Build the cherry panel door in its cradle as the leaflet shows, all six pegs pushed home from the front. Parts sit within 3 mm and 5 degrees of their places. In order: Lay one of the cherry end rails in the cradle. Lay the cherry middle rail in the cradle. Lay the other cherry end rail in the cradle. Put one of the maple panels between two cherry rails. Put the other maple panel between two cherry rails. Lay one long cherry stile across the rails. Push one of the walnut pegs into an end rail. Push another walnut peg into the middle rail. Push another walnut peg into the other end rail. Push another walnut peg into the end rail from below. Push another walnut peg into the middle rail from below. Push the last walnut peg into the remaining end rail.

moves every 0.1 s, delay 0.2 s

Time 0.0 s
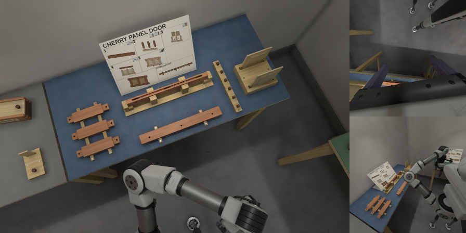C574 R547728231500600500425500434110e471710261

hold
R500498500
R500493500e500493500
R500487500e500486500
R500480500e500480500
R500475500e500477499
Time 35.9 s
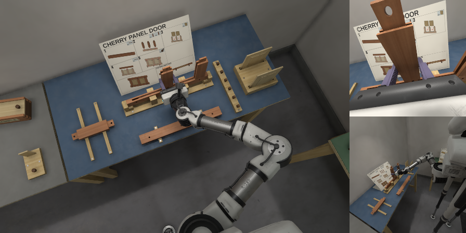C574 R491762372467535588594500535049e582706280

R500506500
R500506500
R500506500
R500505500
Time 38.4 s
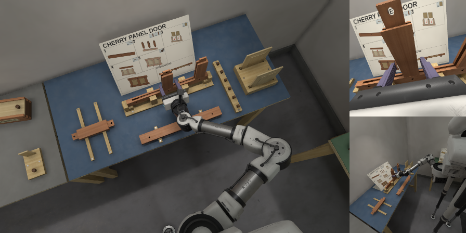C574 R493767364468535588594500534063e585710276

R483497472491526519500
R475500477489531523500
R474501477489533523500
R474500476489533522500
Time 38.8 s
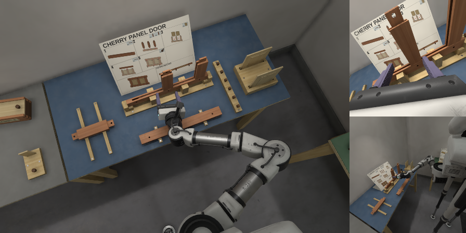C574 R490765353484538591598520508075e584716278

R473501476489533522500
R473502476489533523500
R473503475489532522500e439534522
R475502478490528519500e451489526
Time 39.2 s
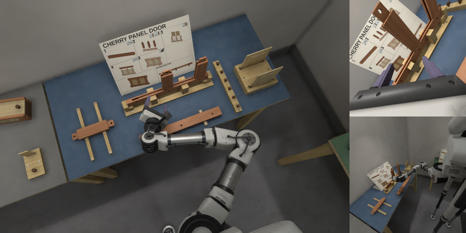C574 R479765343511551585579547462075e566735291

R479500481492524516500e463456526
R482499483494522514500e470450521
R478501481492524517500e468460515
R472502478491529520500e464471512
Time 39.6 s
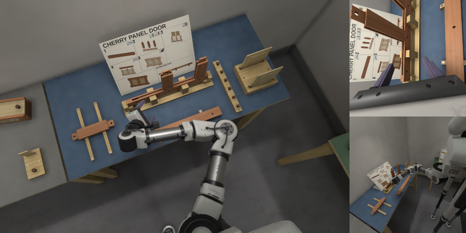C574 R470765335525566571545557431075e546734301

R467503479493534522500e460477509
R465505483496538521500e459478508
R464507489499541519500
R463508493502543517500e456473502
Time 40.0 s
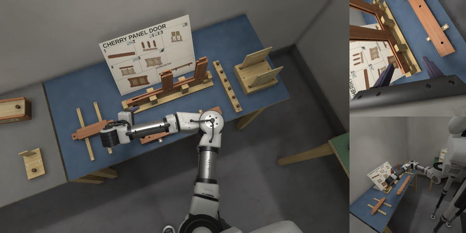C574 R458766327531580552495556417075e531721306

R462509495503543516500e455455498
R463507497505544516500e457455495
R462510496504544516500e458470492
R460508498504544516500e463481492
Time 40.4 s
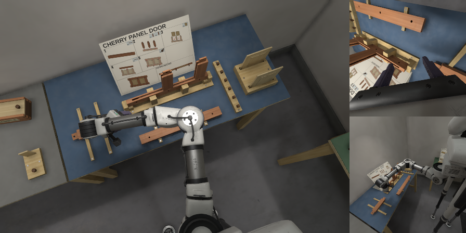C574 R443770324537587534437550440075e513710307

R460510497504544516500e468501494
R460509497504544515500
R462512498506544514500
R464515499507545513500e477516495
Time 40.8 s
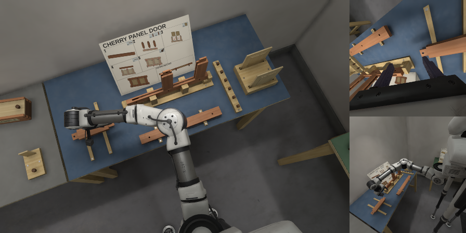C574 R425774323532594515405532502075e494705304

R469520500510546511500
R473523502511547508500
R478525502511545505500
R481524502511542504500e478514491
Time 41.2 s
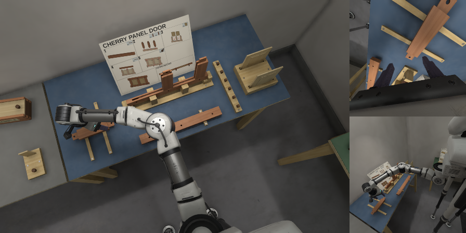C574 R411781323525596509424514563075e484712301

R485519502509533503500e483508492
R490513501506523503500
R495506501503512502500
hold
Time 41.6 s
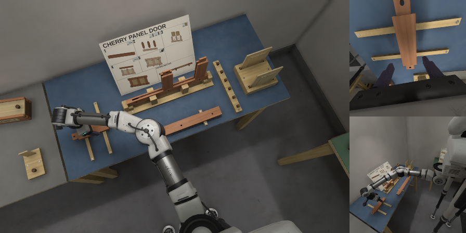C574 R405789324525596509459502591075e478716298

R499500500
hold
hold
hold
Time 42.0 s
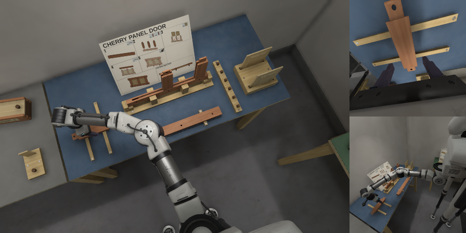C574 R404790324524597509465500594075e476717298

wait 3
R499508500501500499500
R499516500
R498525499
R499528500501501500500
R500525500
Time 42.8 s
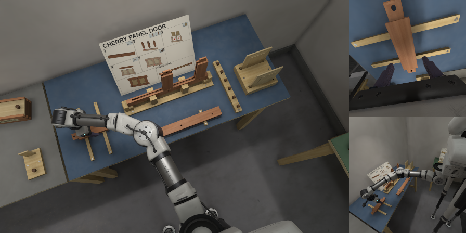C574 R404794323525596510465500594075e475720297

R500518500
R499509500
hold
R500500500
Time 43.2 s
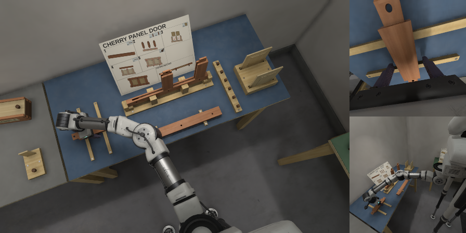C574 R404802324525596510466499594075e474725296

R500500500500500500460
R500500500500500500460
R500500500500500500460
hold
R500500500500500500460
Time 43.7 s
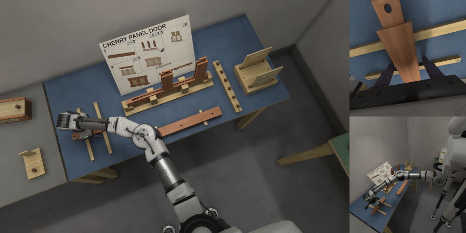C574 R404803324525596510466499594075e474725296

R500500500500500500460
R500500500500500500490
R500500500500500500490
R500500500500500500490
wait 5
R500489500e500490501
R500477500500498500500
R501463500498493499500
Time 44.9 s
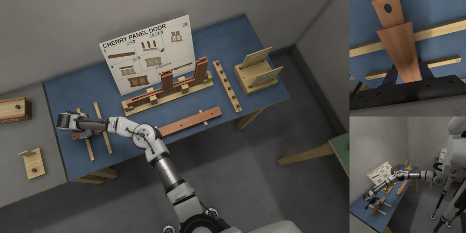C574 R404803323525596510466499594049e474724296

R503458499496485498500
R505460498492471497500
R508469497489459496500e510482506
R509475496487452495500e511482504
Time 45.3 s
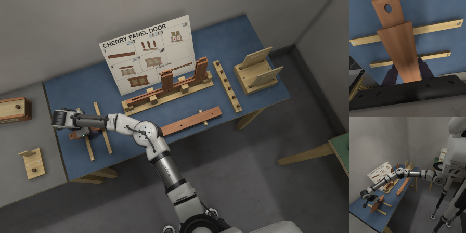C574 R404788323525596511452503588049e477716298

R509475496487450495500e511482504
R510476495488450494500
R510475497488451494500
R512480496489451492500e510489503
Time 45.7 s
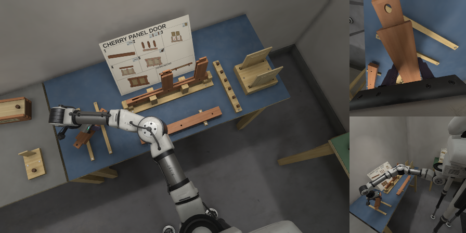C574 R408778322525596510409520536049e482709300

R514482497491451491500e511486503
R516484496493451490500e512483502
R517487497494451489500e514484502
R517487497494451489500
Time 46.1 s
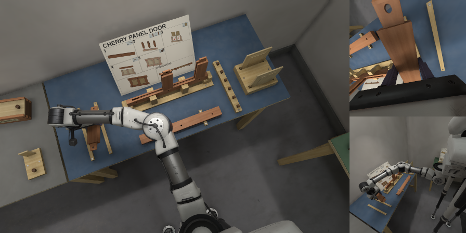C574 R412770320527595514408530475049e485705301

R517486498495452489500
R517487497495452489500e520485503
R516487498496452488500e522483502
R516488501498454486500e519482500
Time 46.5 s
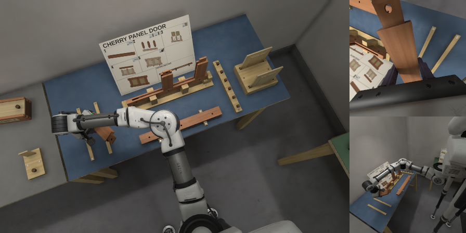C574 R420764319528592527458537417049e494698303

R517489506502456484500e517482499
R517490513508461482500e513480497
R517491518513466482500e510478495
R516491520516469482500e509478494
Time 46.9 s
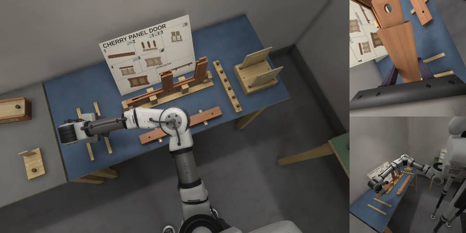C574 R427759320524587543524538411049e501690302

R515491521517470482500e513486497
R514491521517470482500e518495501
R514492521517471483500e526505505
R513491520518471483500e532508506
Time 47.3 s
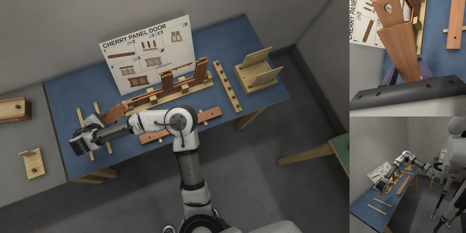C574 R433756328519568571569542441049e507684301

R513492519518470483500e536508504
R512491518518470482500e541507502
R511491518517470483500e548511500
R512491520517470483500e553508496
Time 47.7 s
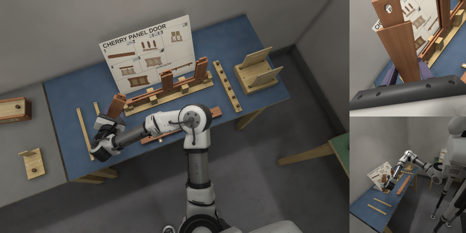C574 R438753336502549587592533480049e517687303

R514493523517472484500e556506492
R519498531513480489500e549502489
R523506537507489494500e538504490
R520512534503495498500e524506494
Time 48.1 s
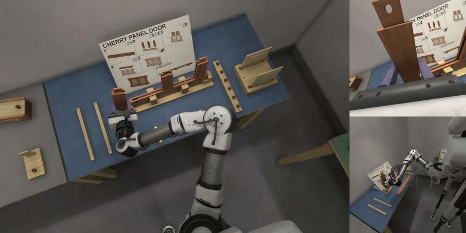C574 R443750344474530592597508525049e537690301

R514516524
R507517512500500500500
R503516505
R500510502
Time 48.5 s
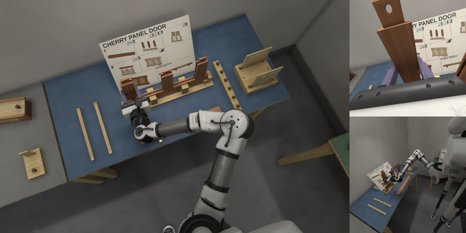C574 R451755357466526590594500535049e548694299

hold
hold
hold
hold
